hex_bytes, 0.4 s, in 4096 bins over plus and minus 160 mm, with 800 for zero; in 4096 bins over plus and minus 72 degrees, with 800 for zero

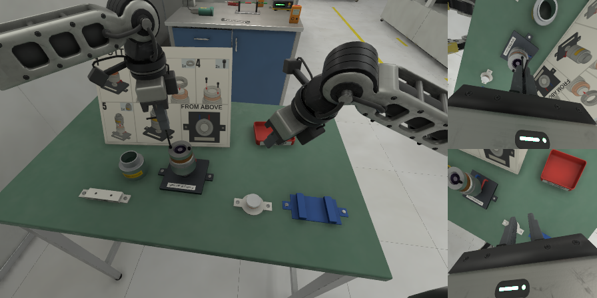R 114 318 326, -23 91 36, 83 -1 55, 24. L -136 301 363, 1 100 0, -23 0 97, 3. Base. Head -12 47. Camera 499, 0 73 68, 100 0 0

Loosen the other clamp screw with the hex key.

800800800800800800C787FE8047F8810804D75FFF800800800800800
